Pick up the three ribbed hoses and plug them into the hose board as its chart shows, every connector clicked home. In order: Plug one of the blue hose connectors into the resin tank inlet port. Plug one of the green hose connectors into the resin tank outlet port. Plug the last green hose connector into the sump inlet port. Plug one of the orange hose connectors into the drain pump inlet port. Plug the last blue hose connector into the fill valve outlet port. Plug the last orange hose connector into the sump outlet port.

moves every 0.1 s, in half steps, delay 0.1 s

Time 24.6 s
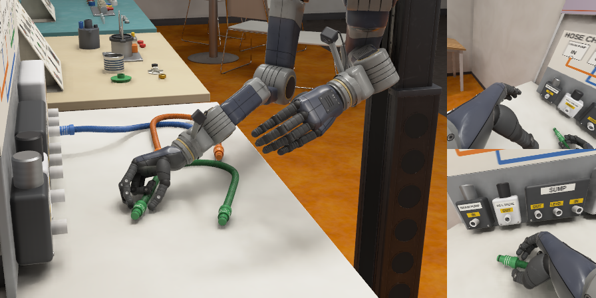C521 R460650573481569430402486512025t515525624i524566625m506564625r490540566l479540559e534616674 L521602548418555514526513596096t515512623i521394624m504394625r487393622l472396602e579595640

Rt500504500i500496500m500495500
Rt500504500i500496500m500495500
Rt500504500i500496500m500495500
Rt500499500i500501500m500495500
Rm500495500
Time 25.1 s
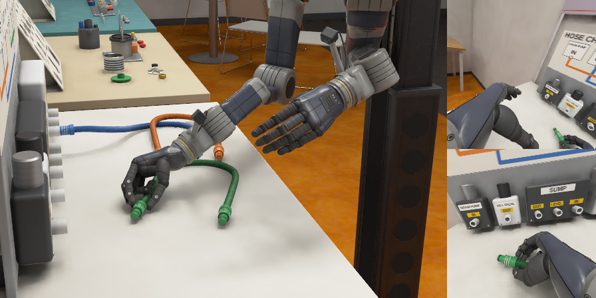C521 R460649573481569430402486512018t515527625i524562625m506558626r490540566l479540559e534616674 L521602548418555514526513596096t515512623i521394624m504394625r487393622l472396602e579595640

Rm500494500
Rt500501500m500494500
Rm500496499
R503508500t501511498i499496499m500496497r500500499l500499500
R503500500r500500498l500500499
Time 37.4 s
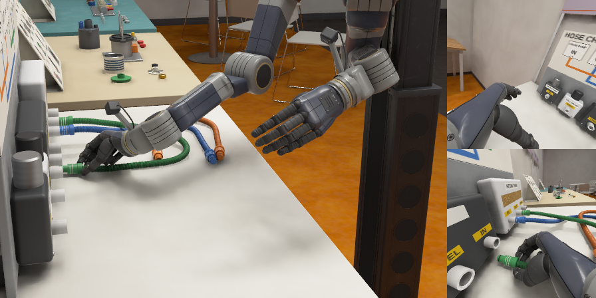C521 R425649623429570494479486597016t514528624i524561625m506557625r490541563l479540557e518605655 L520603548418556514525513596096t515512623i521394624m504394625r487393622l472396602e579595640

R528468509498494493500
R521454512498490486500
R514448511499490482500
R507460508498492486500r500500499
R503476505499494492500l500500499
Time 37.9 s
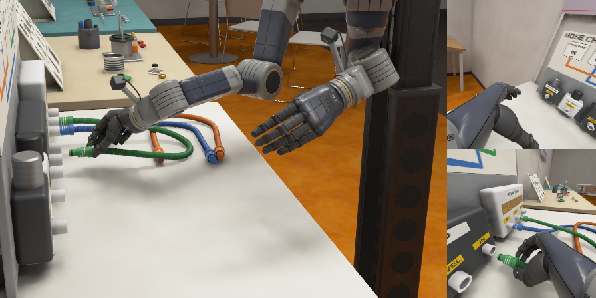C521 R430637625438578488470491595016t514528624i524561625m506557625r490541563l479539557e524609661 L520602548418556514526513596096t515512623i521394624m504394625r487393622l472396602e579595640

R500490503501496496500
hold
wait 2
R503502500
R500502500
R496504499499502502500
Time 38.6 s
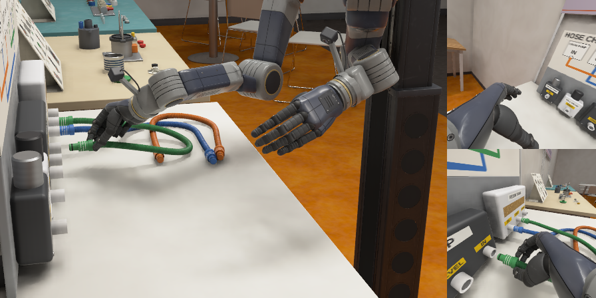C521 R430636625440579487468491594016t514528624i524561625m506557626r490540562l478540556e524609661 L520602548418556514526513596096t515512623i521394624m504394625r487393622l472396602e579595640

R491504498499504502500
R488504499500504503500
R488502499
R488502499499502502500
R488502499
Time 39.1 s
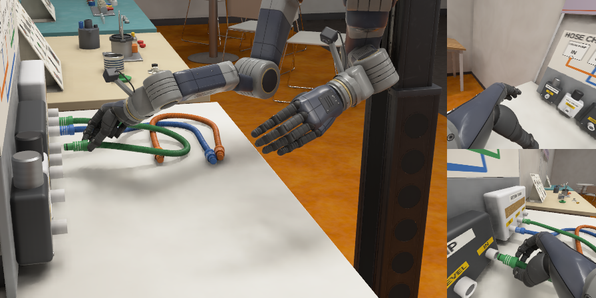C521 R427636625438578488471491595016t514528624i524561625m506557625r490540562l478540556e521608659 L520602548418556514525513596096t515512623i521394624m504394625r487393622l472396602e579595640

R487504497500500500500
R485504496
R485504496
R484502495
R481502495
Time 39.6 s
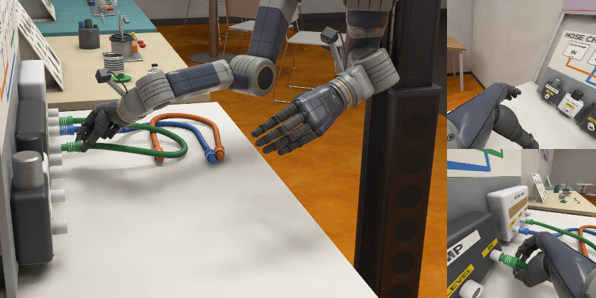C521 R423636624439578488471491595015t514528624i524560625m506557625r490540562l478540556e518605657 L521602548418555514525513596096t515512623i521394624m504394625r487393622l472396602e579595640

R479504494
R478504493
R476502491l501500501
R476502491t504510498
R479504494t504511498i499496499m501495498
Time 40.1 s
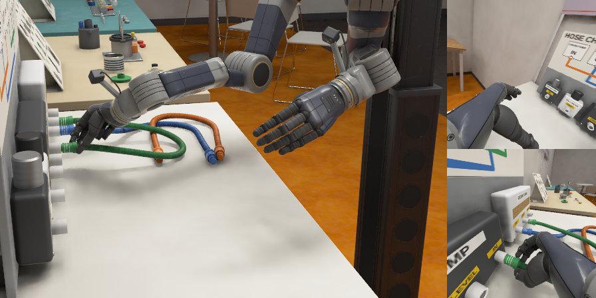C521 R420636623439579489471491595016t511528624i524560625m505557625r490540562l479540556e516603655 L521602548418555514525513596096t515512623i521394624m504394625r487393622l472396602e580595640

R484502495t505512498i499495499
R490502497t505513497m500494497
R500500503t505514497i499494498m500493497l500500499
R508500503t505515497m500492497
R510502503t505517496i499493498m500492496r500501499
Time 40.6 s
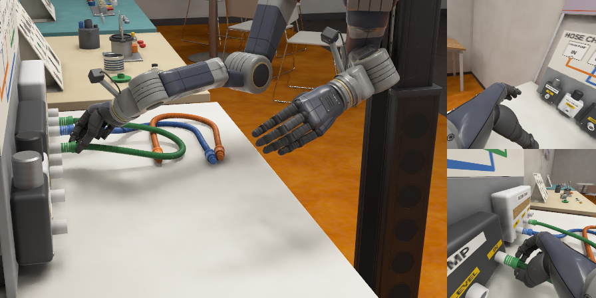C521 R420636623439578488471491595015t512528624i524560625m506557626r490540562l479540556e517604656 L520602548418556514525513596096t515512623i521394624m504394625r487393622l472396602e579595640

R510502503t505518495m499491496
Rt505519494i499491497m499489495r500501498l500501499
Rt505520494i498491497
Rt505521494i498490497m499489495
Rt505523493m499488495
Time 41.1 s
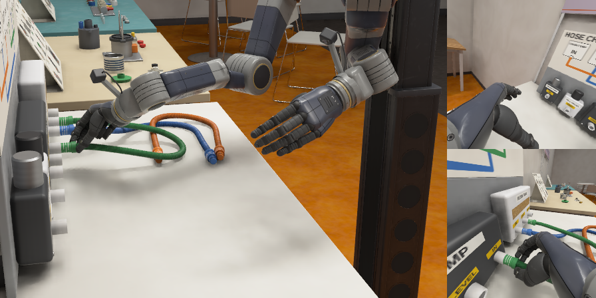C521 R421636623438578488471491595014t512529624i524559625m507557626r490542560l478541555e517605657 L520603548418556514526513596096t515512623i521394624m504394625r487393622l472396602e579595640

R509502502t504519494i498493497m499491495
R509500502t503507498i499503499m500502498r500500502l500500502
R509500502t503492500i501514500m500515499r500498504l501498503
R510498503t502487500i501517500m500519499l500499503
R512494504t501485500i500514500m500516500r500499503l501499503
R512492504t500492500i499506500r500500502l500500502
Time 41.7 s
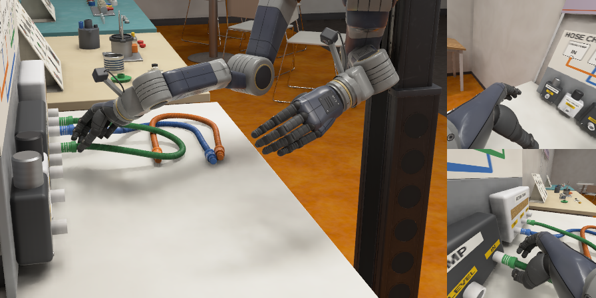C521 R423635624438578488471491595042t515519624i524576625m507575625r490540564l479539558e518605657 L521603548418555514525513596096t515512623i521394624m504394625r487393622l472396602e579595640

R521482506
R534472509500498500500r500500501
R549466516500492500500t500501500
R564468525501484498500
R574480538503474500500
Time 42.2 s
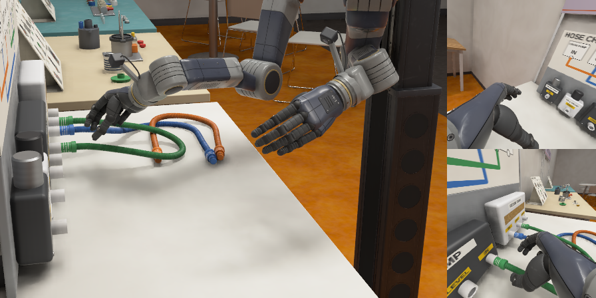C521 R434626627440578484464491593046t515516624i523577625m507578625r490540566l479539559e526611664 L520602548418556514526513596096t515512623i521394624m504394625r487393622l472396602e579595640

R583494550503462500500
R589502558503452500500
R591504562503448500500
R591506562503448500500
R593506560503448500500
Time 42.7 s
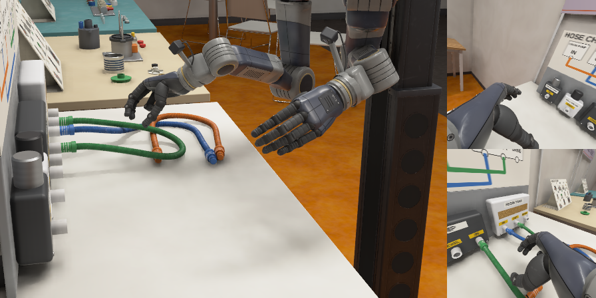C521 R459626642453580462427489568046t515517624i523577625m507578625r490540566l479539559e553618696 L520602548418555514526513596096t515512623i521394624m504394625r487393622l472396602e579595640

R593506560503448500500e616448630
R591508559502448501500e608422634
R589510558502448501500e594398633
R586512555502450501500e577380622
R580516553503454502500e557370606
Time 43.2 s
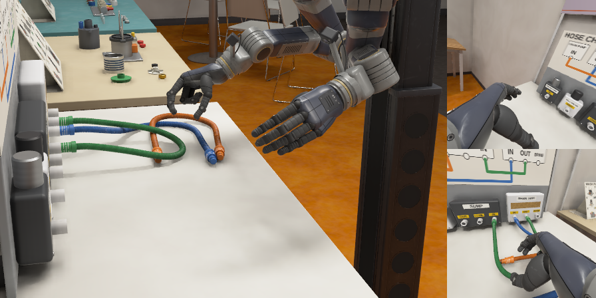C521 R485627658476580446404488524046t515517624i523577625m507578625r490540566l479539559e581594732 L521602548418555514526513596096t515512623i521394624m504394625r487393622l472396602e579595640

R574528548502462501500
R566538542500470500500
R554546535500476500500
R543544523500482500500
R529532512501490498500e513482500
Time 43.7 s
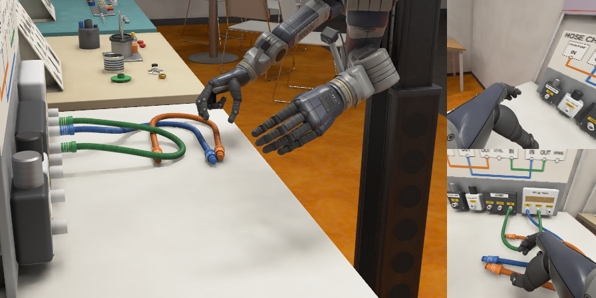C521 R502636668491581442401486497046t515517624i523577625m507578625r490540566l479539559e586569747 L521602548418555514526513596096t515512623i521394624m504394625r487393622l472396602e579595640

R514520508500496500500e515496491
Re507500495
hold
hold
hold
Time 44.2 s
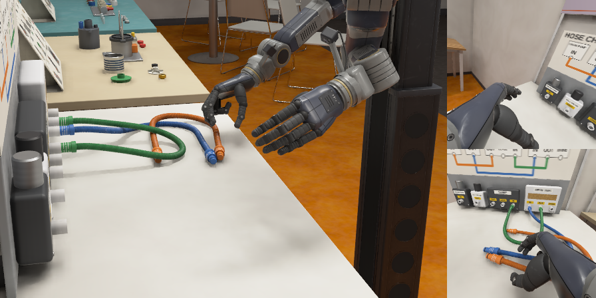C521 R504638669492581442401486495046t515517624i523577625m507578625r490540566l479539559e588569746 L521602548418556514525513596096t515512623i521394624m504394625r487393622l472396602e579595640

R498516496502498501500
R497528490
R496538486
R496546486501498498500
R498544486
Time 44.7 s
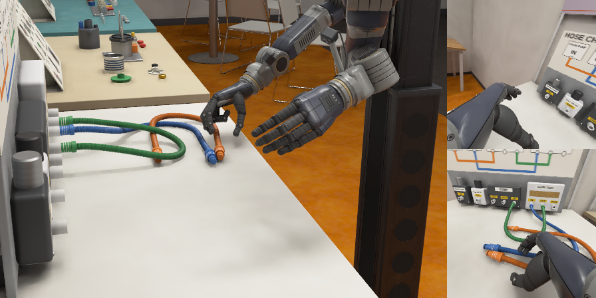C521 R503645667492581442401486494046t515517624i523577625m507578625r490540566l479539559e586575743 L521602548418556514526513596096t515512623i521394624m504394625r487393622l472396602e579595640

R498534486500500500500
R498522483
R500512477
R498510473
R495510471t499499500
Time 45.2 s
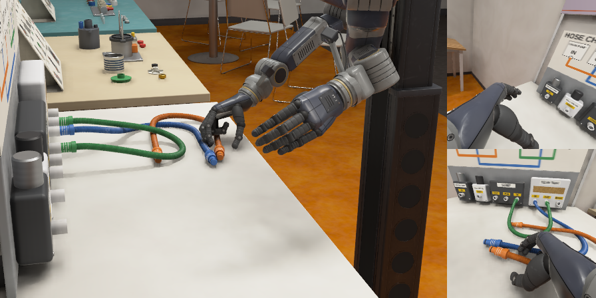C521 R502649662492581442401486494045t516517624i523577625m507578625r490540566l479539559e587582738 L521602548418555514525513596096t515512623i521394624m504394625r487393622l472396602e579595640

R495508471m499499501
R494508472t498498500
R496508476
R498510483
R497510490m500499500
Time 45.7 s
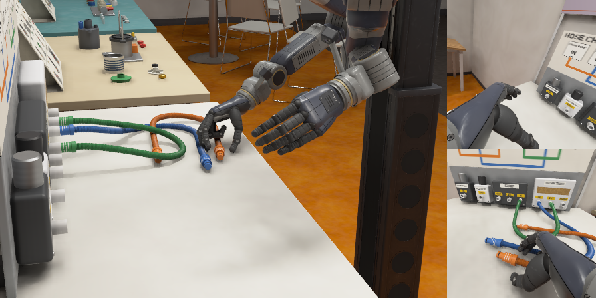C521 R500649655492581442401486494046t515516624i523577625m506577626r490540566l479539559e588587733 L521602548418555514525513596096t515512623i521394624m504394625r487393622l472396602e579595640

Rt499499501
Rm501500500
hold
hold
hold
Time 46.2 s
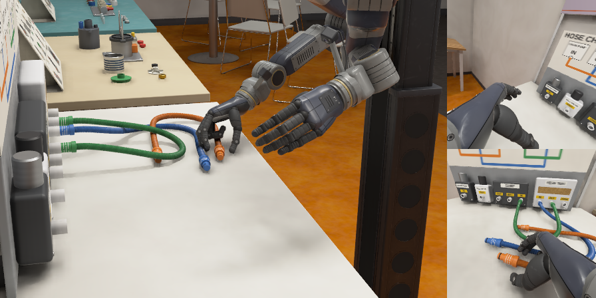C521 R500649655492581442401486494046t516516625i523577625m507577626r490540566l479539559e587588733 L521602548418555514525513596096t515512623i521394624m504394625r487393622l472396602e579595640

R501514496t499504500i500496500m500495500
R499518494t499505500
R499518494i500496500m500494499
Rt498505499i500496500m500494499
Rt498506499i500496500
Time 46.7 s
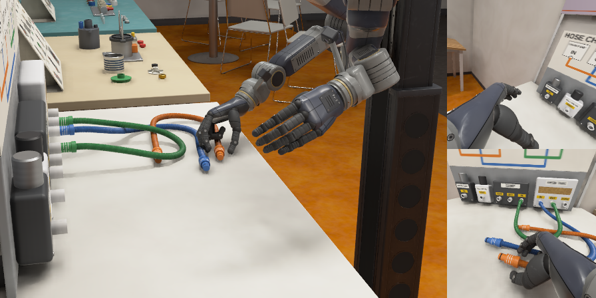C521 R500650654492581442401486494038t518520625i523572625m507573625r490540566l479539559e587589732 L521602548418555514525513596096t515512623i521394624m504394625r487393622l472396602e579595640

Ri500496500m499495500
Rt497504500i500496500m499495500
Rt498503500i500496500m499495500
Rt498503500i500496500m499494499
Rt498504500i500496500
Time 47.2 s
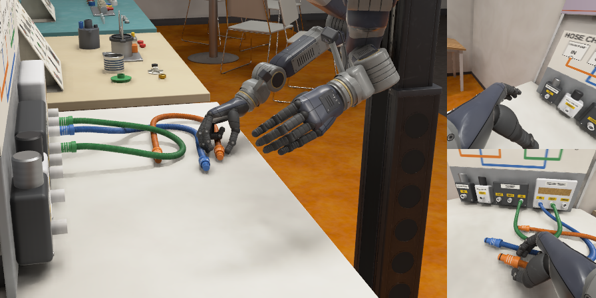C521 R499650654491581442401485494028t516526624i523566625m507571626r490540566l479539559e587589732 L521602548418555514525513596096t515512623i521394624m504394625r487393622l472396602e579595640

Rt499504500i500496500m500498499
Rt499500500i500501500
Rt500515496i499493498m499490497r500501499l500500499
Rt502530489i498485495m499483494r500500497l501500497
Rt504539481i497479492m498477491
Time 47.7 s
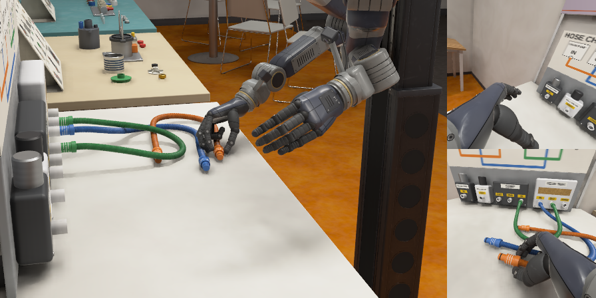C521 R499650654491581442401484494020t515532623i524566626m507569625r490540565l479539558e587589732 L521602548418555514525513596096t515512623i521394624m504394625r487393622l472396602e579595640

R506512499i497477491r500500497l501501497
R507504501t506533483r500500497
R509494502i496475491m499482493r500500497l500500498
R504474501t507534483i495475491m500482493r500500497l500500498
R500452500t506528488i496478493m500485495r500500497l500500498
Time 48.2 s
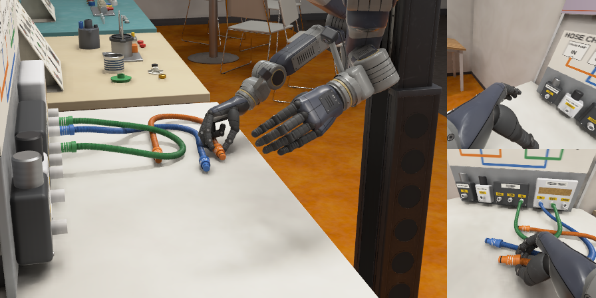C521 R500646654492581442401486494016t513535623i524566626m506564624r491540560l479540554e588588733 L521602548418555514525513596096t515512623i521394624m504394625r487393622l472396602e579595640

R500442500t505522492i497481495m499489497l500501498
R500440500t504520493i497482495r499501497l500501498
R500442500l500501498
R501448498t504520494i498485496m500492497
R500464497r500502499l500501499
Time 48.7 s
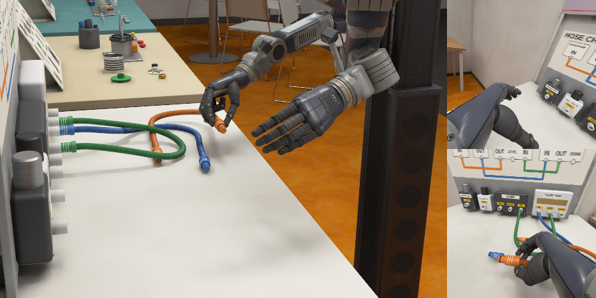C521 R500629654492581442401486494017t513531624i524564626m505562624r490541556l478541551e590583735 L521602548418555514526513596096t515512623i521394624m504394625r487393622l472396602e579595640

R500480500
R500492500m500492497
hold
hold
hold
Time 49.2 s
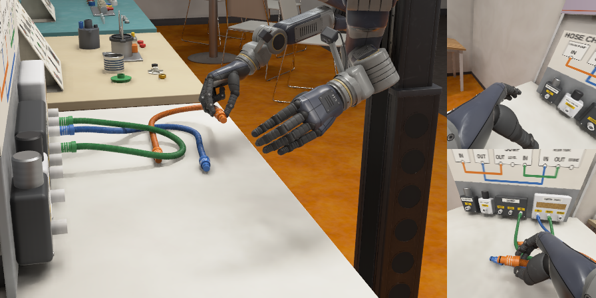C521 R500626654492581442401486494017t513531625i525564627m506562625r490542556l478542551e590583735 L521602548418555514526513596096t515512623i521394624m504394625r487393622l472396602e579595640

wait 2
B500506500
B500517500
B500528500
B500539500
B500548500
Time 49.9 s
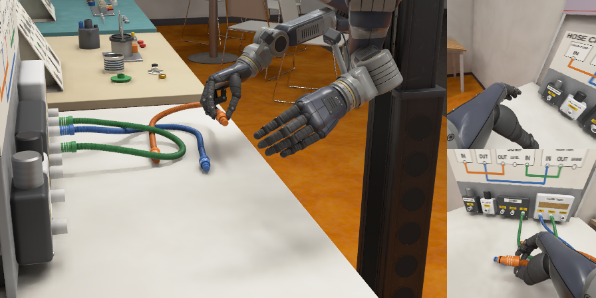C521 R502627646492581442401486494017t513531625i525564627m506562625r490542556l478542551e592583724 L522602540418556514525513596096t515512623i521394624m504394625r487393622l472396602e582595629

B501555500
B501560500
B500563500
B500563500
B500562500
